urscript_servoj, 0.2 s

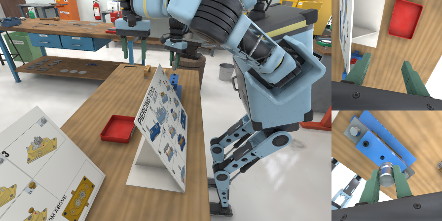R joints 118 25 -81 109 -83 99 -151, 427 -66 1038, 0 0 -100, 83 -56 0, 24. L joints 147 31 -110 75 -62 96 -49, 560 221 1161, -1 0 -100, 100 1 -1, 57. Torso joints 433. Base. Camera 372 885 1380, 7 -83 -56, -99 -12 5
servoj([2.0543, 0.4349, -1.4108, 1.8978, -1.4482, 1.7281, -2.6408]) # right
rq_move(199) # right
servoj([2.5624, 0.5354, -1.9157, 1.3025, -1.0843, 1.6806, -0.8588]) # left
rq_move(123) # left
set_torso([0.433])
set_base([0.000, 0.000, 0.0000])

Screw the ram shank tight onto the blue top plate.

servoj([2.0293, 0.4172, -1.4518, 1.9089, -1.4891, 1.6854, -2.6897]) # right
rq_move(255) # right
servoj([2.5682, 0.5355, -1.9136, 1.3027, -1.0832, 1.6835, -0.8577]) # left
set_torso([0.432])
set_base([0.000, 0.000, -0.0001])
